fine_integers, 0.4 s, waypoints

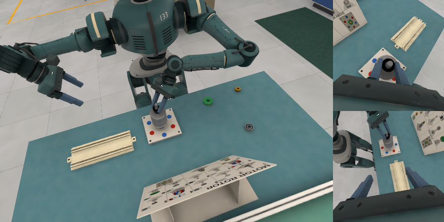R 330 -333 1154, 0 51 -86, 100 1 1, 91. L 351 -73 971, 32 -56 -76, -87 -50 1, 32. Base. Camera 863 -107 1591, -61 9 -79, 28 95 -11
33049,-33346,115366,-19164,-19327,-5310,9057,35132,-7271,97143,23049,-13274,8420,3239,0,0,0

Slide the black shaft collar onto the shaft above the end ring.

33034,-33367,115372,-19140,-19344,-5289,9057,35154,-7198,95862,23054,-13269,8413,0,1,-1,-1
